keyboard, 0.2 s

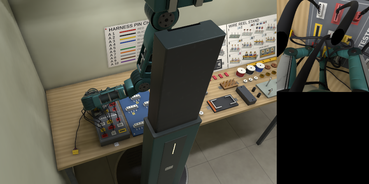R -224 1082 852, -2 96 29, 5 29 -96, 16, tips 0 -16 136, 14 8 136, -14 8 136. Base. Camera 1924, 1 75 67, 100 -2 0

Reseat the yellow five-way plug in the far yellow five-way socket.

> f1 s1
